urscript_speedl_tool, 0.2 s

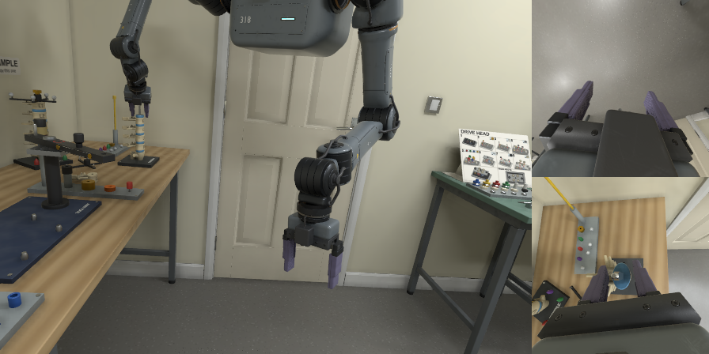R -510 178 1324, -14 82 55, 97 1 24, 44. L 134 372 571, 9 99 -6, -79 11 60, 94. Base. Camera 1213, 3 29 96, 99 -11 0

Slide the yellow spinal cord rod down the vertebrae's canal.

speedl(in_tool([-0.032, -0.004, -0.097, 0.04, 0.00, -0.05]), a=5) # right
rq_move(136) # right
speedl(in_tool([0.000, 0.000, 0.000, 0.00, 0.00, 0.00]), a=5) # left
rq_move(0) # left
set_base([0.000, 0.000, 0.00])
